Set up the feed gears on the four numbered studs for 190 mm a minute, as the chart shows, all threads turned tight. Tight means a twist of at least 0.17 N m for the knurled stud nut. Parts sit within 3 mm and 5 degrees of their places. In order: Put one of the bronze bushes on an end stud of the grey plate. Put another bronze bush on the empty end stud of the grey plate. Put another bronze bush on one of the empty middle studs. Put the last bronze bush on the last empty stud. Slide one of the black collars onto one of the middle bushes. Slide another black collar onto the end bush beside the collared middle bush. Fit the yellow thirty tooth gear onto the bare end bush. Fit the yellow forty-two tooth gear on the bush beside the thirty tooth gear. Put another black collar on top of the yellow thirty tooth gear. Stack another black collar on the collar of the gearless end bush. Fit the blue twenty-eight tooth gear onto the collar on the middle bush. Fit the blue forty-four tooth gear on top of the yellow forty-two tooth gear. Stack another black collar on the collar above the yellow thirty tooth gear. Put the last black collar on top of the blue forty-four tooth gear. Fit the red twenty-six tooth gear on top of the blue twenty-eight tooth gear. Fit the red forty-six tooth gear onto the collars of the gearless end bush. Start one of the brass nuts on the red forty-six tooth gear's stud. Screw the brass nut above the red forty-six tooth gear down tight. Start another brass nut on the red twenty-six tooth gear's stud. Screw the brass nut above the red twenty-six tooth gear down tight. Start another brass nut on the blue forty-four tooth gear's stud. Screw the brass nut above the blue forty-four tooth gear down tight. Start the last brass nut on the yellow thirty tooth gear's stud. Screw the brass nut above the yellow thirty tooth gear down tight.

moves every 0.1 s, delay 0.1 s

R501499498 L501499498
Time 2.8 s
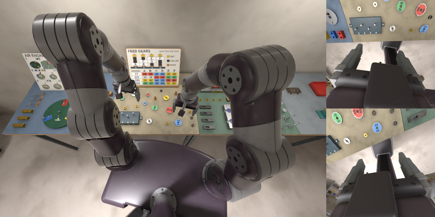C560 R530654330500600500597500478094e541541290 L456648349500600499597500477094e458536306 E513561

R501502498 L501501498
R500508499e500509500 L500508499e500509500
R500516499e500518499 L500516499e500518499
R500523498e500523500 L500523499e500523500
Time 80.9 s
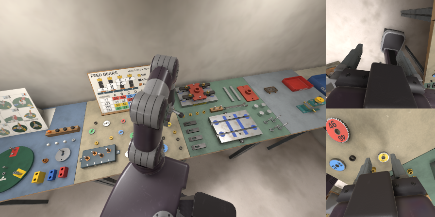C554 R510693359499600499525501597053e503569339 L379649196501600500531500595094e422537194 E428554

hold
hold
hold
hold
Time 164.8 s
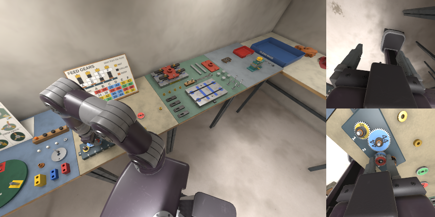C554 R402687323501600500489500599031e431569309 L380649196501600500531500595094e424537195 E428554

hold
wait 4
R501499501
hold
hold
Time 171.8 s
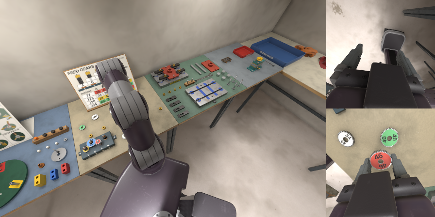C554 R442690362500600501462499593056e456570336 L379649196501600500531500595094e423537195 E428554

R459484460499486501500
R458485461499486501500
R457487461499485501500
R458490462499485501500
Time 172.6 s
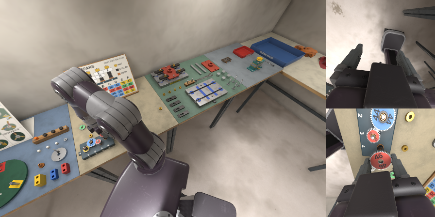C554 R410683335501600501430500572056e438565315 L380649196501600500531500595094e423537195 E428554

hold
R501499500
hold
R501505499
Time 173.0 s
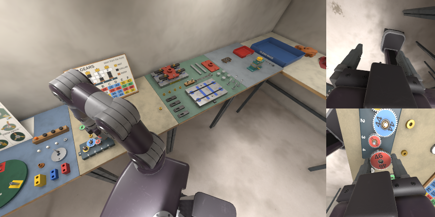C554 R408684333500600500427500568056e437566315 L380649196501600500531500595094e423537195 E428554

R501511500
R501511500
R501507500
R501503500
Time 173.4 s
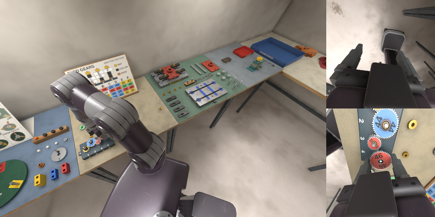C554 R408687333500600500427500568056e435569316 L380649196501600500531500595094e423537195 E428554

hold
hold
hold
R501502499
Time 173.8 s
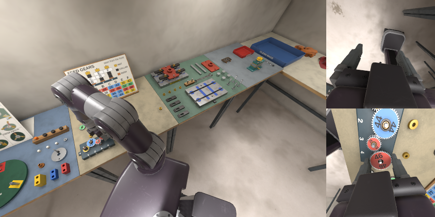C554 R408688333500600500427500568056e435569316 L380649196501600500531500595094e423537195 E428554

R501505500
R501504500
hold
hold
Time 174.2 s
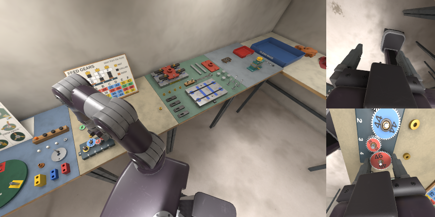C554 R408690333500600500427500568056e434571316 L380649196501600500531500595094e423537195 E428554

R501500499500500500510
R501500499500500500509
hold
hold
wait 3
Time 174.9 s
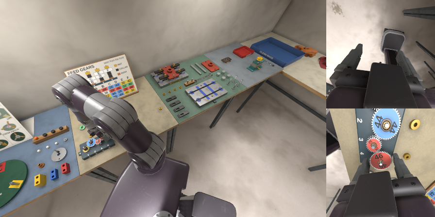C554 R408690333500600500427500568065e434571316 L380649196501600500531500595094e423537195 E428554

hold
R505496505
R512491512
R523489522500499500500
R535491532500498500500
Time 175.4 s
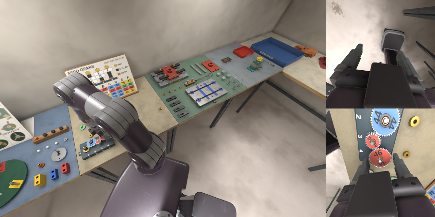C554 R410689335500600500427500568065e436570318 L380649196501600500531500595094e424537195 E428554

R541494538501497500495
R544497539501497500500
R545499538501496500491
R546500537500496499500
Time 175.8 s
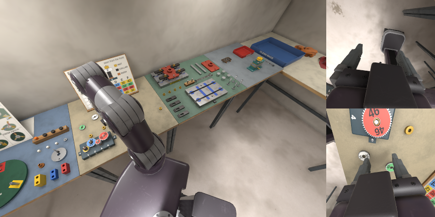C554 R425686349499600500424500565060e446567327 L380649196501600500531499595094e423537195 E428554

R547501536500497499496
R547501536501497499500
R548502535501497500495
R549502533501497499500
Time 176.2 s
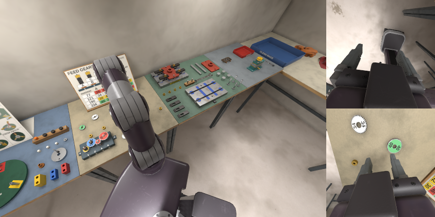C554 R445687364499600499421500561051e459568337 L380649196501600500531499595094e423537194 E428554

R550503532501497499496
R550503531501496499500
R551504530501496499496
R551505530501497499500
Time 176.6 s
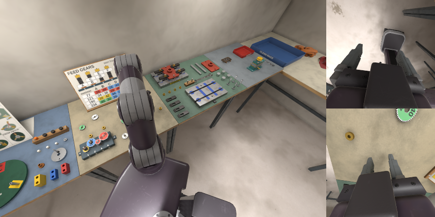C554 R465688377499600499418500557042e472571344 L379649196501600500531500595094e423537194 E428554

R552506528501497500500
R553506527501497500500
R548507523501497499500
R538507518501497499500
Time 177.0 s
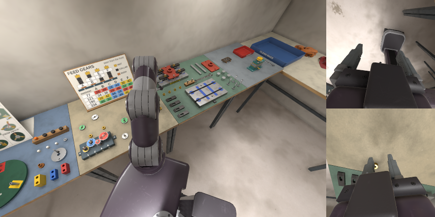C554 R483691388499600499416499554038e486576350 L379649196501600500531500595094e423537194 E428554

R524506511501497499500
R511502505
hold
hold
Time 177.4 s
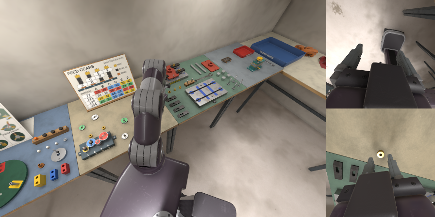C554 R497694394499600500414500550038e493581353 L379649196501600500531500595094e423537194 E428554

hold
hold
hold
R500500499
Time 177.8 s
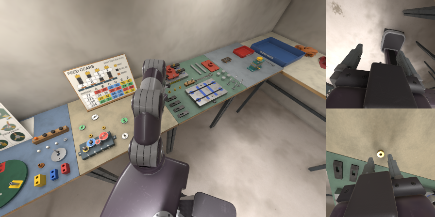C554 R497693394500600500414500550038e493581353 L379649196501600500531500595094e423537194 E428554

hold
hold
hold
R500513499
R500525498
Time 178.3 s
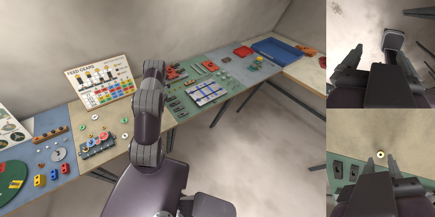C554 R497694394500600500414500550038e493581353 L379649196501600500531500595094e423537194 E428554

R500524498
R500514499
R500505499
hold
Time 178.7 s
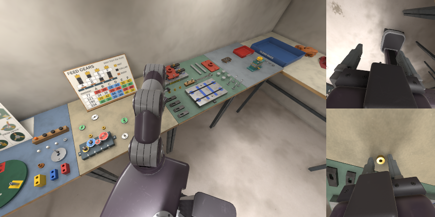C554 R497702394500600500414500550038e493588355 L379649196501600500531500595094e423537194 E428554

hold
R500499499500500500462
hold
hold
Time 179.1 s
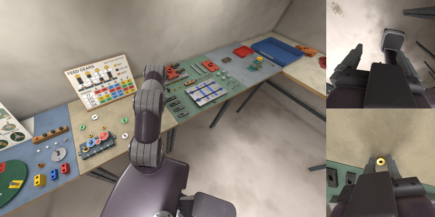C554 R497703394500600500414500550022e493588355 L379649196501600500531500595094e423537194 E428554

hold
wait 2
R489494494500493500500
R475488487500486500500
R462484480500482500500
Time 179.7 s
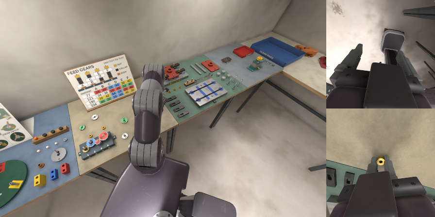C554 R494702393500600500410500544022e491587355 L379649196501600500531500595094e422537194 E428554

R454483475500482500500
R451483472500482500500
R451484470499482501500
R451485470499482501500
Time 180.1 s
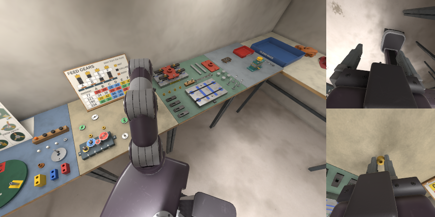C554 R475695384501600501402501520022e480578350 L379649196501600500531500595094e423537194 E428554

R452486469499483501500
R452486468499483501500
R453486466499482500500
R454486465499482500500
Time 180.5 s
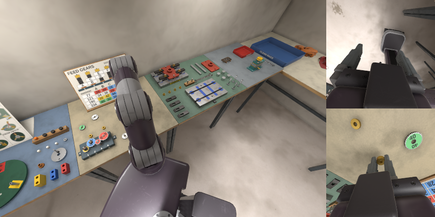C554 R455690371501600500400501495022e466571343 L379649196501600500531500595094e423537194 E428554

R454487464499482501500
R454488464499483501500
R455488463500483501500
R456489462500482501500
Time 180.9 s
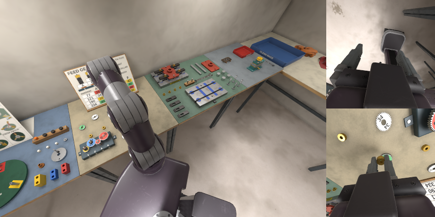C554 R438685359501600500404501473022e454566332 L379649196501600500531500595094e423537195 E428554

R457490460499482501500
R457492459499482501500
R459494460499482501500
R466500466499482500500
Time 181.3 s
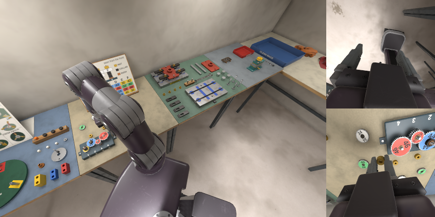C554 R417681341500600501416501446022e444563321 L380649196501600500531500595094e423537195 E428554

R475504474499484500500
R486504485499490501500
hold
hold
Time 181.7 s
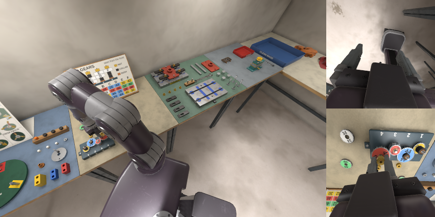C554 R408683333500600500427500432022e437565314 L380649196501600500531500595094e424537195 E428554

hold
hold
hold
R500501499
R500503499
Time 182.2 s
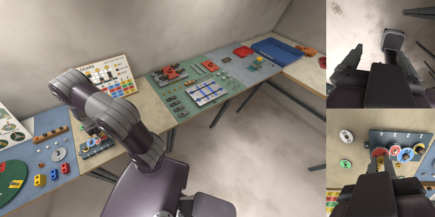C554 R408683333500600500427500432022e437565314 L380649196501600500531500595094e423537195 E428554

R501505500
R501505500
R501503500
hold
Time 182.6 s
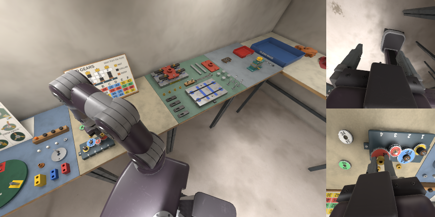C554 R408685332500600500427500432022e436567315 L380649196501600500531500595094e423537195 E428554

hold
hold
R500500499
R500501499500504500500
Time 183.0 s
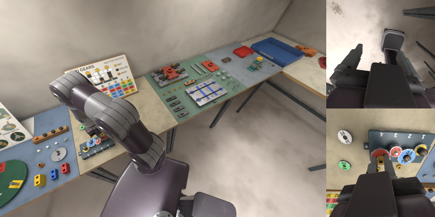C554 R408685333500600500427500432022e436567315 L380649196501600500531500595094e423537195 E428554

R500502499500524500500
R500501499500546500500
R500501499500558500500
R500501499500561500500
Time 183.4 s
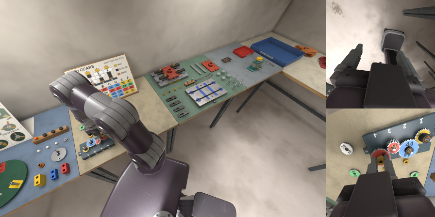C554 R407686333500600500405500469022e435567315 L379649196501600500531500595094e423537195 E428554

R500501500500561500500
R500501500500561500500
R500501500500562500500
R500501500500562500500
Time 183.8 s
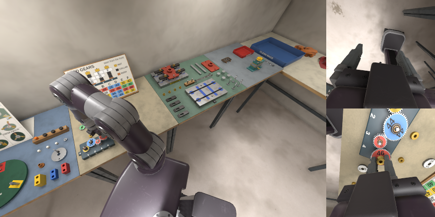C554 R407686333500600500415500553022e435567315 L379649196501600500531500595094e423537195 E428554

R500501500500561500500
R500501500500561500500
R500501500500562500500
R500501500500562501500
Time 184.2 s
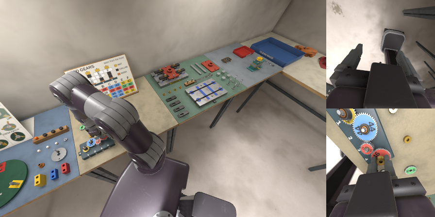C554 R407686333500600500487500599022e435568315 L379649196501600500531500595094e423537195 E428554

R500501500500561501500
R500501500500561500500
R501501500500561500500
R501501500500561500500
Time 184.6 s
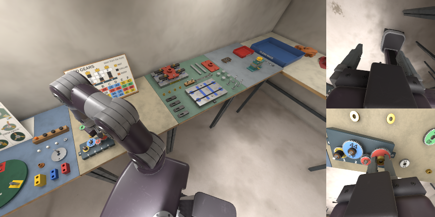C554 R407686333501600500568500573022e435568315 L379649196501600500531500595094e423537195 E428554

R501501500500562501500
R501501499500562501500
R501501499500561500500
R501501499500561500500
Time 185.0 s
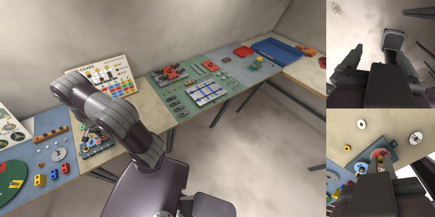C554 R408686333500600500600500494022e435567315 L379649196501600500531500595094e423537195 E428554

R501501499500562500500
R501501499500562500500
R501501499500561500500
R500501499500561500500
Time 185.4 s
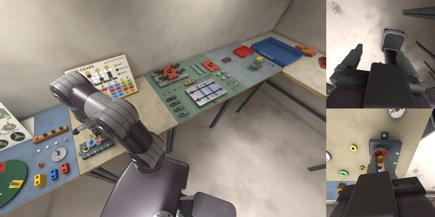C554 R408686333500600500559500419022e435568315 L379649196501600500531500595094e423537195 E428554

R500501499500561500500
R500501499500557500500
R500501499500537501500
R500501499500515501500
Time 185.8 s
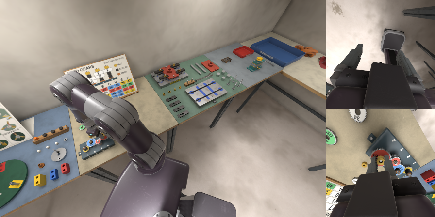C554 R408686333501600500481500402021e435568315 L379649196501600500531500595094e423537195 E428554

hold
hold
R500501499500476500510
R500500500500451500507
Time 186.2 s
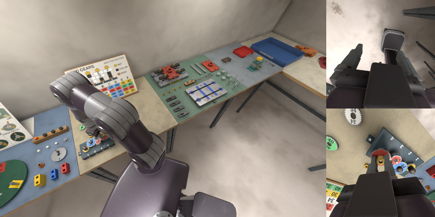C554 R408686333500600500476500403021e435568315 L379649196501600500531500595094e423537195 E428554

R500500500500440500500
R501499500500440500500
R502499499500440500500
R501499499500439500500
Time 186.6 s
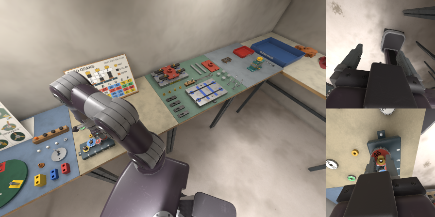C554 R408686333500600500559500419028e435568315 L380649196501600500531500595094e423537195 E428554

R501499500500439500500
R501499500500439500500
R501499500500439500500
R501499500500439500500
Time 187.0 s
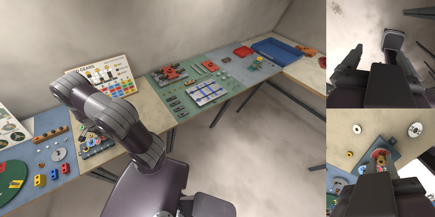C554 R408686333500600500600500495028e435568315 L380649196501600500531500595094e423537195 E428554

R501499500500440500500
R501499499500440500500
R500499499500439500500
R500500500500439500500
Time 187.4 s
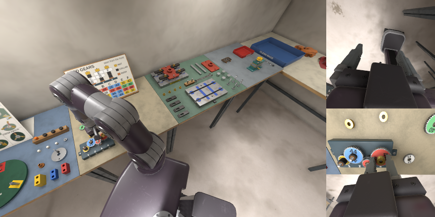C554 R408686333500600500576500565028e435567315 L380649196501600500531500595094e423537195 E428554

R501500500500439500500
R501499500500440500500
R501499500500440500500
R501499500500439500500
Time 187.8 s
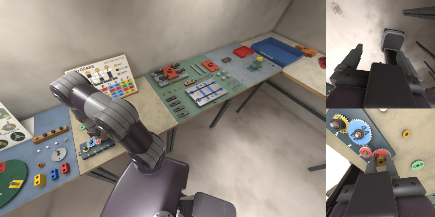C554 R408686333500600500498500600028e435568315 L380649196501600500531500595094e423537195 E428554

R501499499501439500500
R501499499501439500500
R501499500500439500500
R501499500500440500500
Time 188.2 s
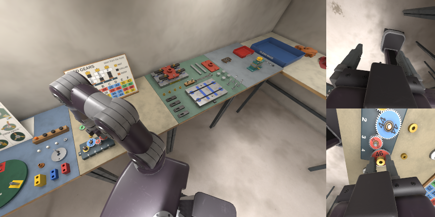C554 R408686333500600500421500562028e435568315 L380649196501600500531500595094e423537195 E428554

R501499500500440500500
R501499499500439500500
R501500500500439500500
R501500500500447500472
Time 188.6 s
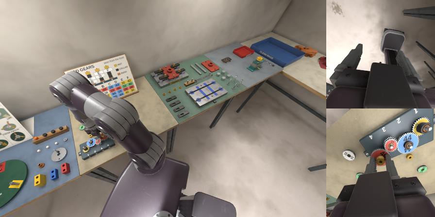C554 R408686333500600500405500468028e435568315 L380649196501600500531500595094e423537195 E428554

R501499500500488500500
R501499500500533500500
R500499499500556501500
R500499499500561501500
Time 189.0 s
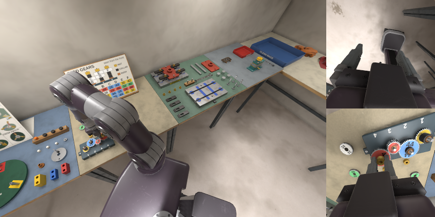C554 R408686333501600500405500469022e435568315 L380649196501600500531500595094e423537195 E428554

R500499499500561500500
R500499499500561500500
R500499499500561500500
R500499499500561500500
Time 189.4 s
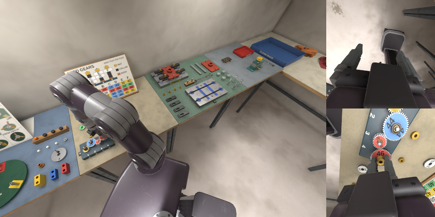C554 R408686333500600500416500554022e435568315 L380649196501600500531500595094e423537195 E428554

R500499499500561500500
R500499499500561500500
R500499499500560500500
R500499499500560500500
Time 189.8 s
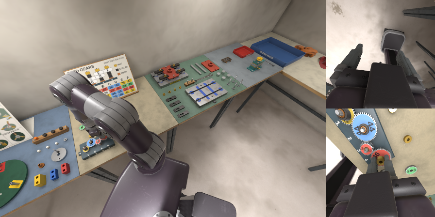C554 R408686333500600500488500599022e435568315 L380649196501600500531500595094e423537195 E428554

R500499499500561501500
R500499499500561501500
R500499499500561500500
R500499499500561500500
